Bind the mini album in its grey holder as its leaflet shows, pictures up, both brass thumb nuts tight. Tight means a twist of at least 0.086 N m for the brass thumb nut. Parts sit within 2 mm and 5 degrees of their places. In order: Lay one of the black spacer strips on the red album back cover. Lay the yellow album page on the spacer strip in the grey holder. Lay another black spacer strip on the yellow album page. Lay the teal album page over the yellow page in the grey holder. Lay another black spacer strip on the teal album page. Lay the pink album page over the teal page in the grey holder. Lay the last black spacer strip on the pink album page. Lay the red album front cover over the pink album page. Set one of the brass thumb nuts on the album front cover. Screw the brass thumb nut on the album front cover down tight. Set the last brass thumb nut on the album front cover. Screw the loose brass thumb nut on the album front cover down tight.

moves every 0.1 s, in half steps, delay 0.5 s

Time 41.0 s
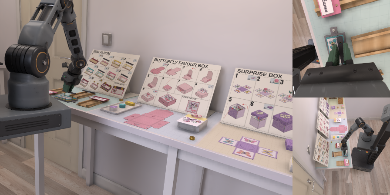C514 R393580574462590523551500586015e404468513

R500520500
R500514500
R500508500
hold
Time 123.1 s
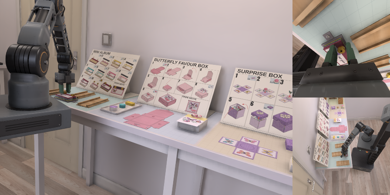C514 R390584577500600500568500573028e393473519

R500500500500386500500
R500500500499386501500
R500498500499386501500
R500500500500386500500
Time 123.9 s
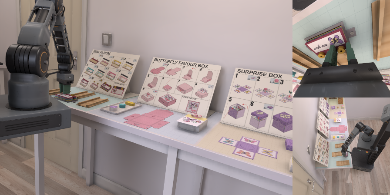C514 R390585577500600499421500561028e393473520

R501500499500386500500
R500500500500386500500
R500500500500386500500
R500500500500386500500
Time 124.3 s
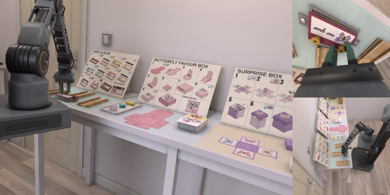C514 R390584577500600499402500482028e393473520

R500500500500386500500
R500498500500386500500
R500500500500386500500
R500500500500388500500
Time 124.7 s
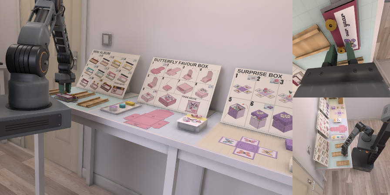C514 R390584576500600499447500415028e393473520

R500500500499388501500
R500500500499386501500
R500500500500394500500
R500500500500432500500
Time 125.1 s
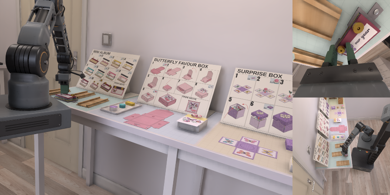C514 R390585577500600500517500401028e393472519

R500500500500474500500
hold
hold
R501500499500506500487
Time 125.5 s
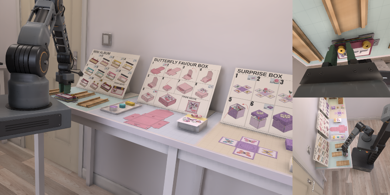C514 R390584577500600500589500455028e393473519

R500500500500510500500
R500498500500512500500
R500498500500520500500
R500500500500554500500
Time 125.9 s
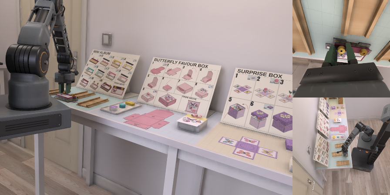C514 R390585577500600500599500484028e393473519

R500500500500590500500
R500500500501608499500
R500500500501612499495
R500500500500612500500
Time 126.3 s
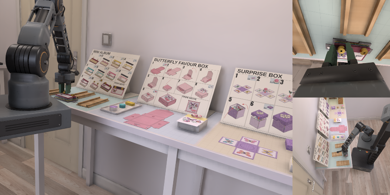C514 R390584577500600500598500478023e393472519

R500500500500612500500
R500500500500612500500
R500500500500614500500
R500500500500614500500
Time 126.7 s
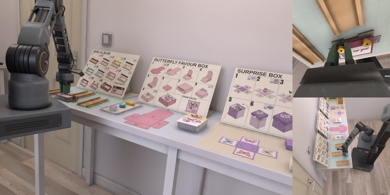C514 R390584577500600500571500430019e393472519

R500500500501612499500
R500500500501612499500
R500500500500614500500
R500500500500614500500
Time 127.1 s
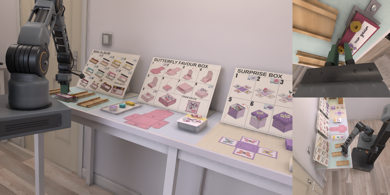C514 R390584577500600500497500400019e393473519

R500500500500612500500
R500500500501612499500
R500500500501612499500
R500500500501612499500
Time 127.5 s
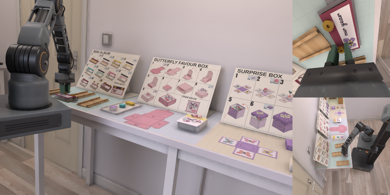C514 R390584577500600499432500427019e393473520

R500500500500614500500
R500500500500614500500
R500500500500612500500
R500500500501612499500
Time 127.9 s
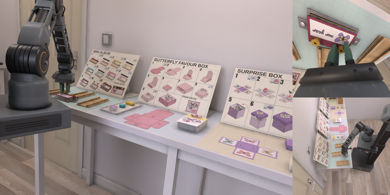C514 R390584576500600499401500511019e393473520

R500500500501612499500
R500500500501614499500
R500500500500614500500
R500500500500612500500
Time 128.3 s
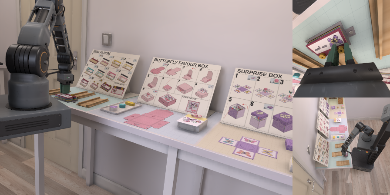C514 R390585577500600499441500580019e393473520

R500500500501612499500
R500500500501614499500
R500500500501606499500
R500500500500566500500
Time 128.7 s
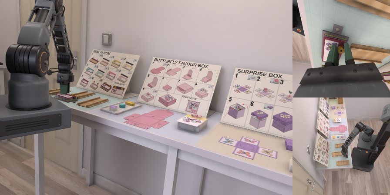C514 R390585577500600500518500598019e393473519

R500500500500526500500
hold
hold
R500500500501496499510
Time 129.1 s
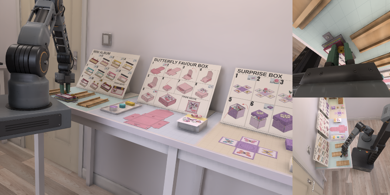C514 R390585577500600500585500553019e393473520

R500500500500484500509
R500500500500448500500
R500500500500410500500
R500500500500390500500
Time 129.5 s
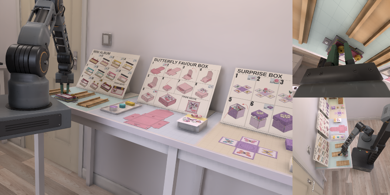C514 R390585577500600500597500525019e393473520

R500500500499386501500
R500500500499386501500
R501500499499386501500
R501500499500386500500
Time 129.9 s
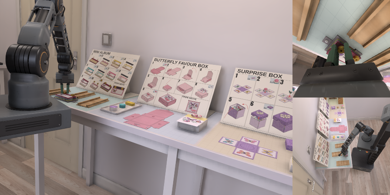C514 R390585577500600500594500534019e393473520

R500500500500386500500
R500500500499386501500
R500500500499386501500
R500500500499386501500
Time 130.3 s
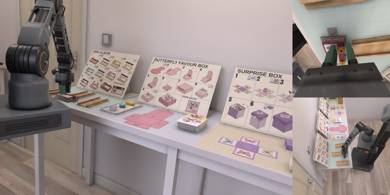C514 R390585577500600500532500595028e393473520

R500500500500386500500
R500500500500386500500
R500500500499386501500
R500500500499386501500
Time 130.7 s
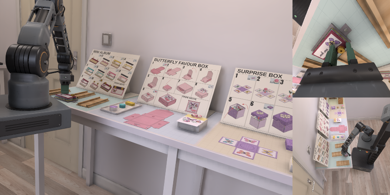C514 R390585577500600500461500592028e393473520

R500500500500388500500
R501498499500388500500
R500498500500386500500
R500500500499386501500
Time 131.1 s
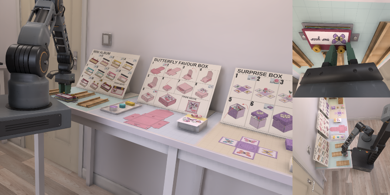C514 R390585577500600499403500523028e393473520

R500500500499386501500
R501500499500386500500
R501500501500386500500
R500500500500386500500
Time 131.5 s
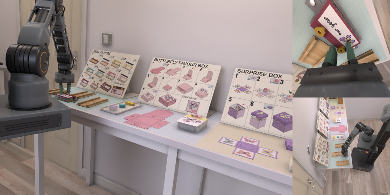C514 R390585576500600499417500444028e393473520

R500500500500386500500
R500500500500386500500
R500500500499386501500
R500500500499386501500
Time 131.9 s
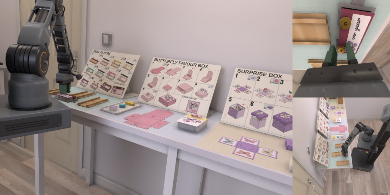C514 R390585576500600499486499401028e393473520

R501500499500394500500
R500500500500432500500
R500500500
hold
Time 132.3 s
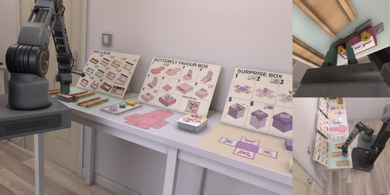C514 R390585577501600500555499417028e392473520

hold
R500500500500504500487
R500500500500508500500
R500500500500512500500
